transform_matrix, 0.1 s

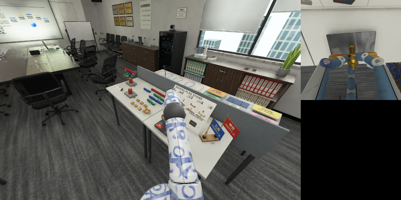R 650 -192 128, 0 -1 -100, -99 12 0, 22, tips 0 -14 146, 19 11 146, -17 12 146. Base. Camera 26 127 799, 79 -21 -58, -26 -97 0
matrix: -0.123 -0.992 -0.001 0.650 -0.992 0.123 -0.009 -0.192 0.009 0.000 -1.000 0.128; gripper: 0.022; thumb: 0.000 -0.014 0.146; index: 0.019 0.011 0.146; middle: -0.017 0.012 0.146
base: 0.000 0.000 0.000

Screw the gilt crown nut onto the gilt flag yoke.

matrix: -0.125 -0.992 -0.004 0.650 -0.992 0.125 -0.007 -0.189 0.008 0.003 -1.000 0.129; gripper: 0.007; thumb: 0.001 -0.007 0.143; index: 0.001 0.007 0.138; middle: -0.004 0.003 0.139
